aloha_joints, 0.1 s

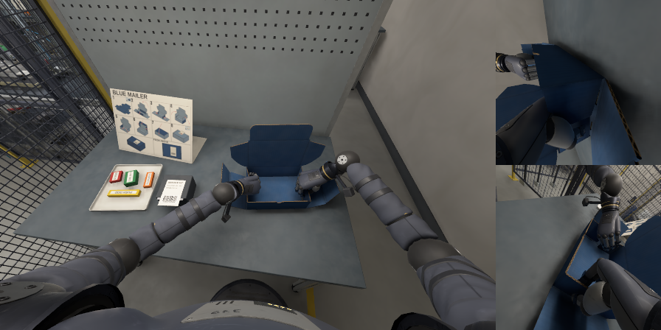R joints 33 34 -37 79 77 -80 -74, 505 -200 36, 1 -5 -100, -7 100 -5, 0, tips 13 38 123, 18 49 123, 5 50 126, -12 50 123, -28 49 109. L joints 22 22 -52 94 13 -39 -51, 554 34 29, 78 15 -61, -6 98 17, 0, tips 15 -42 122, 18 -54 126, 3 -51 125, -12 -47 121, -28 -48 109. Torso joints 824. Base. Head 4 51. Camera 124 6 680, 63 5 -78, 8 -100 0
[0.381, 0.389, -0.914, 1.646, 0.227, -0.677, -0.893, 0.00, 0.015, -0.042, 0.122, 0.018, -0.054, 0.126, 0.003, -0.051, 0.125, -0.012, -0.047, 0.121, -0.028, -0.048, 0.109, 0.571, 0.593, -0.651, 1.378, 1.346, -1.392, -1.299, 0.00, 0.013, 0.038, 0.123, 0.018, 0.049, 0.123, 0.005, 0.050, 0.126, -0.012, 0.050, 0.123, -0.028, 0.049, 0.109, 0.824, 0.000, 0.000, 0.000, 0.076, 0.889]

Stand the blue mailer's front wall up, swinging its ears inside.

[0.377, 0.401, -0.929, 1.627, 0.212, -0.623, -0.912, 0.00, 0.018, -0.067, 0.110, 0.019, -0.034, 0.118, 0.004, -0.043, 0.121, -0.012, -0.045, 0.120, -0.028, -0.048, 0.109, 0.539, 0.610, -0.641, 1.408, 1.341, -1.372, -1.262, 0.00, 0.021, 0.067, 0.110, 0.020, 0.037, 0.118, 0.005, 0.042, 0.121, -0.011, 0.044, 0.120, -0.029, 0.048, 0.109, 0.823, 0.000, 0.000, 0.000, 0.075, 0.889]
